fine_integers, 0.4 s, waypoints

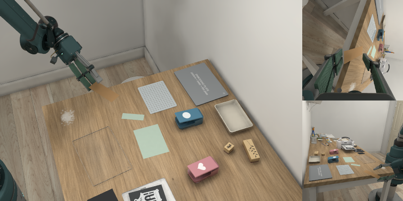R 552 333 789, 39 -68 -62, 31 -53 79, 77. Camera 405 -849 1952, 22 63 -75, 93 -36 -3
55183,33313,78877,21725,5808,2843,7671

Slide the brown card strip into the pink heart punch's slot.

55183,33309,78875,21731,5803,2844,1230
